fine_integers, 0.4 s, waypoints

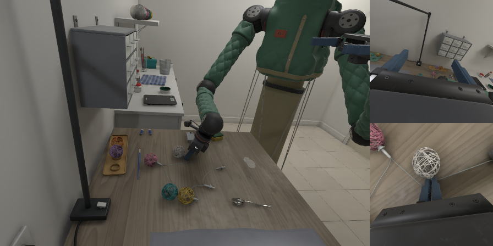R 854 -99 16, 14 -38 -91, -94 -34 0, 5. L 803 266 540, 70 -71 -7, -71 -70 5, 110. Camera 1479 322 557, -72 -53 -44, -62 78 10
85363,-9923,1573,23435,-16462,4965,485,80314,26611,53951,18269,-7147,16634,11000

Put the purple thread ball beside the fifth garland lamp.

85271,-11553,2513,23500,-16381,5094,0,80299,26604,53959,18270,-7159,16645,11000
